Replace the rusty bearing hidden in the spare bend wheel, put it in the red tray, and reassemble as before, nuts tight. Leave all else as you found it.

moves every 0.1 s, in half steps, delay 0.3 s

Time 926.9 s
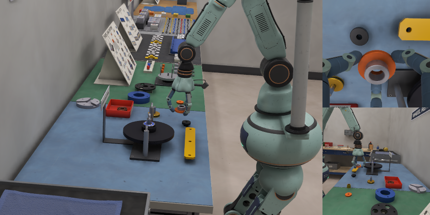C521 R531671707500600500445500416050t500468646i529517646m471517646e582538707

R445460428
R442462427
R442466425
R444472426
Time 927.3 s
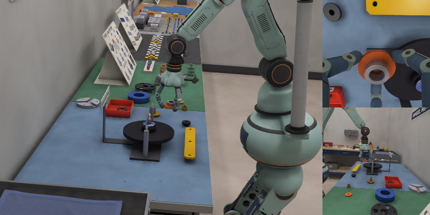C521 R519662692500600501445501416050t500468646i529517646m471517646e582538701

R448480434
R454490441
R463508453
R472524465
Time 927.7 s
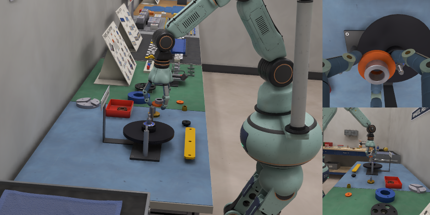C521 R507655676500600501445501416050t500468646i529517646m471517646e577542695

R485534481
R496538493
R500532500
R500520502
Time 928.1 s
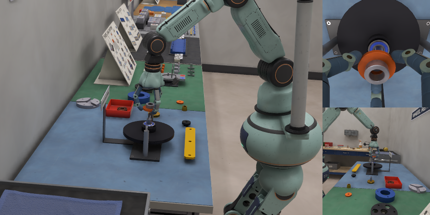C521 R500658667501600501445501416050t500468646i529517646m471517646e570547690

R500510500
hold
hold
hold
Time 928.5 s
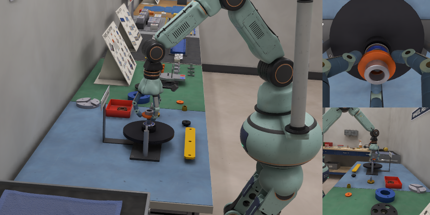C521 R499664667500600500445500416050t500468646i529517646m471517646e566550689

R500500500
R502504500
R504506499
R502508500
R500510500
R500510500
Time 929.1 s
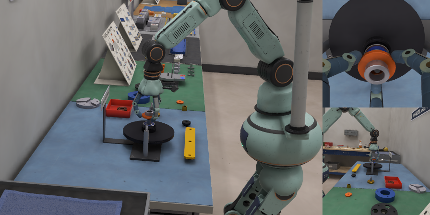C521 R500664666500600500445500416050t500468646i529517646m471517646e566550689

R500510500
R500510500
R500510500
R500510500
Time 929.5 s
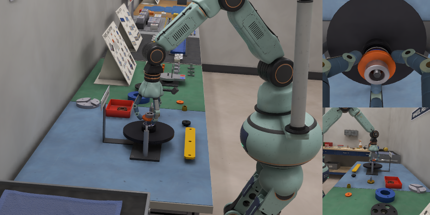C521 R500666666500600500445500416050t500468646i529517646m471517646e566551689

R500510500
R500510500
R500510500
R500510500
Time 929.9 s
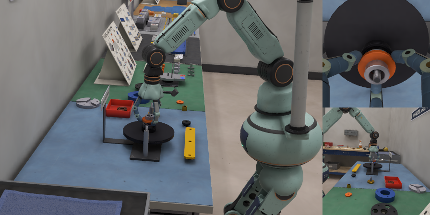C521 R500668666500600500445500416050t500468646i529517646m471517646e565551688

R500508500
hold
hold
hold
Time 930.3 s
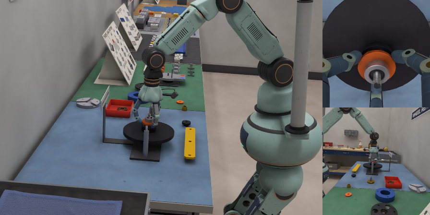C521 R500671666500600500445500416050t500468646i529517646m471517646e564552688

R500498500t500505499i494496498m506497498
R500496500t500499500i499500500m501500500
R500496500t500498500i502501500m498501500
Rt500496500i503502500m497502500
Rt500492500i507504500m493504500
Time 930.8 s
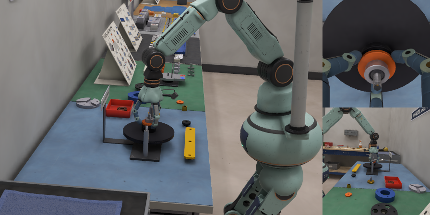C521 R500671666500600500445500416051t500467646i529517646m471517646e563553688

hold
Ri504502500m496502500
R500496500
R500484500
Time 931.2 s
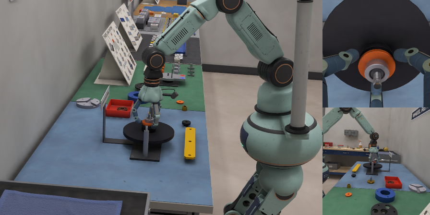C521 R500671666500600500445500416063t500461646i534520647m466520646e564552688

R500470500500502500500
R500452500500508500500
R502440500500518500500t500495500i504502500m496502500
R510440500500528500500
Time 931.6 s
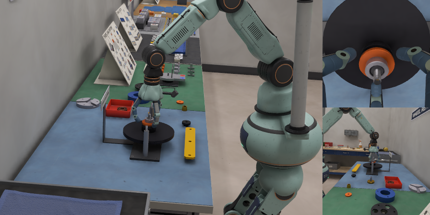C521 R500668666500600500445500416068t500458646i536521646m463521646e564552688

R522452499500536498500
R543474499500540498500
R563496496500540500500
R581516496500540500500
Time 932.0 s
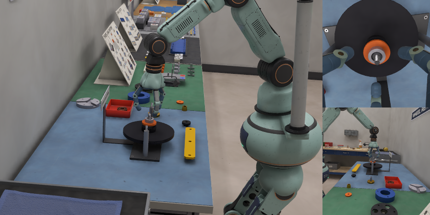C521 R501656666500600500432500426075t500454646i539523646m460522646e570547690

R593532493500540500500
R595546493500540498500
R587552495498540498500
R573558496498540498500
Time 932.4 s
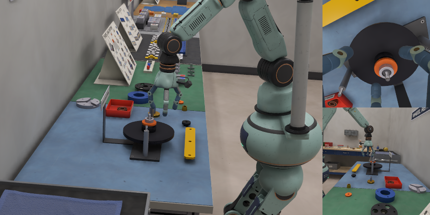C521 R516657665499600500413500450077t500453646i540523646m460523646e579541691

R557556497500540498500
R538554497500540498500
R520548498500536500500
R510538500500528500500
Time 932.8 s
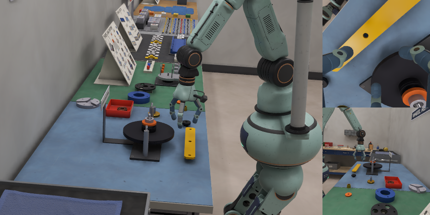C521 R534668664500600500402500479077t500453646i540523646m460523646e584538691

R502526502500520500500
hold
R500504500
hold
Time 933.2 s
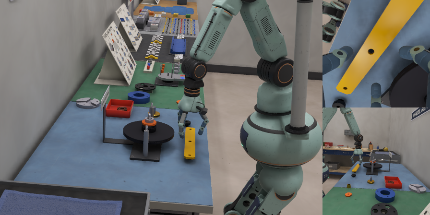C521 R538678664500600500400500503077t500453646i540523646m460523646e580541687

R500500500
R500502500
R500510500500502500500
R500522502
R500530502
R500532502
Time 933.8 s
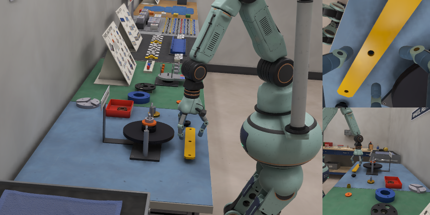C521 R538679664500600500400500505077t500453646i540523646m460523646e578542687

R500526500
R500518500t500507500i494497500m506497500
R500512500t500512500i490494500m510494500
R500508500t500512500i490494500m510494500
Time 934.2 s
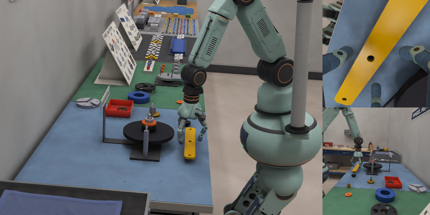C521 R538684664500600500400500506077t500453646i540523646m460523646e574545685

hold
Rt500502499i497498499m503499499
Rt500506498i492495497m508496497
Rt500512496i486491494m513492495
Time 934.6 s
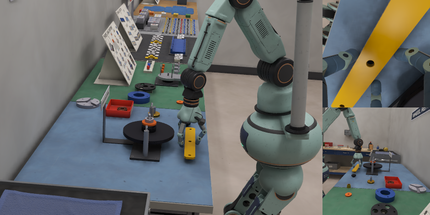C521 R538687664500600500400500506058t500463647i532518647m468518646e572547684

Ri488492495
Rt500516496i490491497m509491497
R500500500i495491498m505491498
Ri496490498
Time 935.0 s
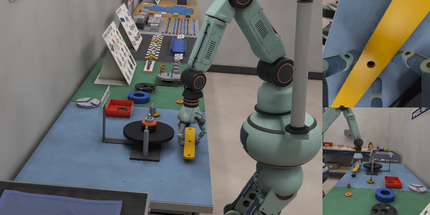C521 R538688664500600500400500506048t500465646i525517645m475516644e572547684

Rt500514496i497489498m504490498
hold
R500498500t500515496i497488498m503489498
R500486500
R500470500
R500448500t500516495i498489497m502489497
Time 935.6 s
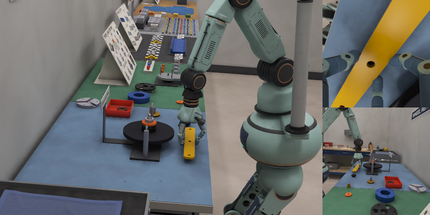C521 R538688664500600500400500506043t500465646i522516644m478515645e572547684

R498436500
R484430502i499489498m501489498
R467428501
R445432502
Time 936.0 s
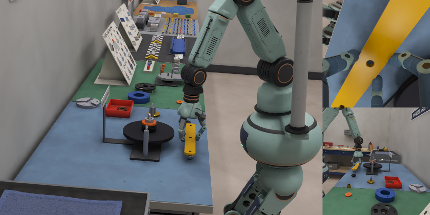C521 R538681664500600500400500506043t500464647i522515645m478514645e576543686

R429438504i500489498m500489498
R419444504
R415452505
R413460505
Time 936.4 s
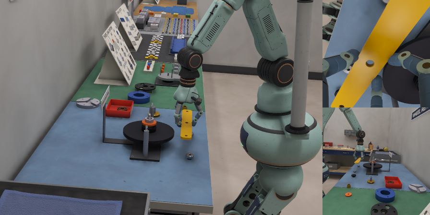C521 R531666665500600500400500506044t500464647i523514645m478514645e583539691

R415468505
R423482503
R435494502
R451510503
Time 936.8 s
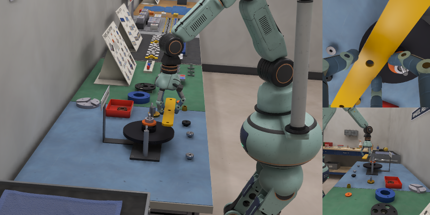C521 R513656666500600500400500506044t500463647i523514645m477514645e578541691

R468520503
R486522501
R496518499
hold
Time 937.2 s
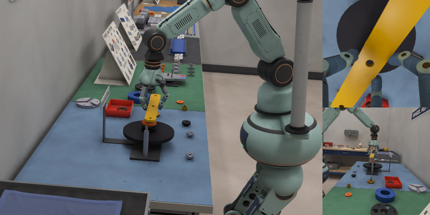C521 R499655666501600500400500506044t500463647i523514645m477514645e570547690

hold
R500498500
hold
R500500500
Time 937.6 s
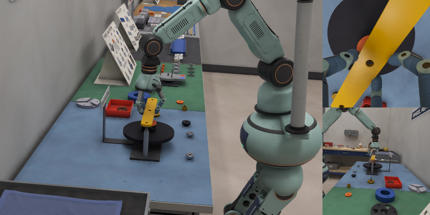C521 R497659666500600500400500506044t500463647i523514645m477514645e567549689

R500502502500498500500
R500504502
R500506500
R500508500
R500510500
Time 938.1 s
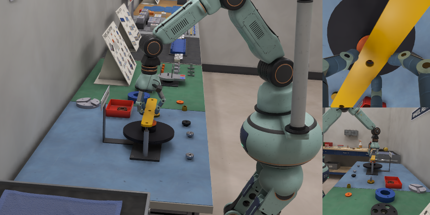C521 R497659667500600500400500505044t500463647i523514645m477514645e567549689

R500510500
R500510500
R500510500
R500510500t500518494
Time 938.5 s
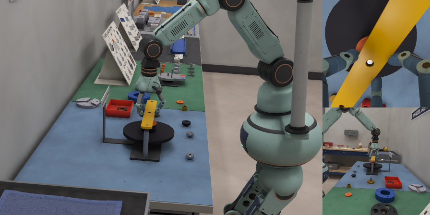C521 R497661667500600500400500505044t500463647i523514645m477514645e566550689

R500510500
R500510500
R500510500
hold
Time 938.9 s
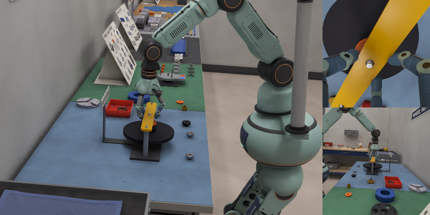C521 R497664667500600500400500505044t500463647i523514645m477514645e565551689

hold
Rt500513497i499495499m501495499
R502500500t500504499i500498500m500498500
Rt500499500i501500500m499500500
R500500500t500496500i503501500m497501500
Rt500495500i507502500m493503500
Rt500488500i517508501m483508501
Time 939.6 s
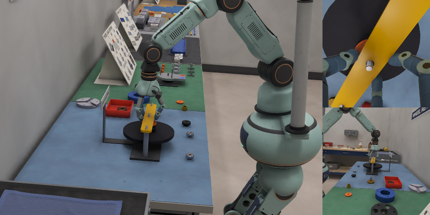C521 R497665667500600500400500505045t500463647i523515645m478515645e564552689

Rt500492500
Rt500498500i509505501m491505501
hold
R500492500
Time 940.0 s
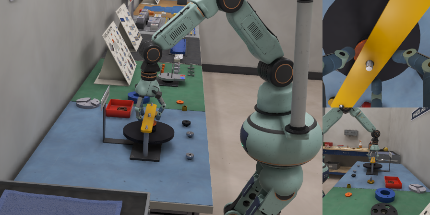C521 R497665667500600500400500505067t500453647i533520646m467520646e564552689

R500478500t500501500
R502464500500492500500t500511500i491494500m509494500
R505452497500476500500t500512500i490494500m510494500
R516454490500458500500t500513500i490494500m510494500
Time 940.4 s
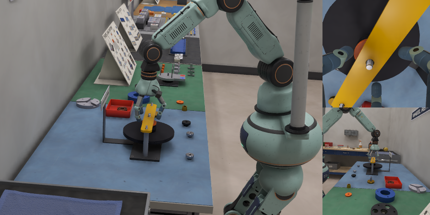C521 R497664667500600500400500505075t500454647i539523647m461523647e565551689

R534470478500438500500t500504499i496497499m504497499
R554490465500426500500t500504500i497498500m503498500
R571508453500422500500t500505499i495497499m505497499
R580524447502422500500t500502500i498499500m502499500
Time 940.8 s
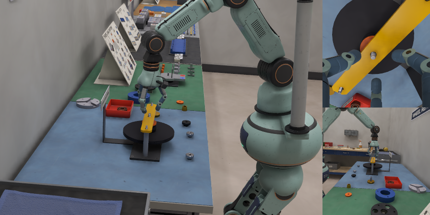C521 R499654665500600500402500482051t500467647i529517647m471517647e569548690

R584538446502420500500t500504499i494497499m505497499
R582548447500420498500t500499501i501501501m499500501
R580554447500422498500m499501501
R575556450500422500500
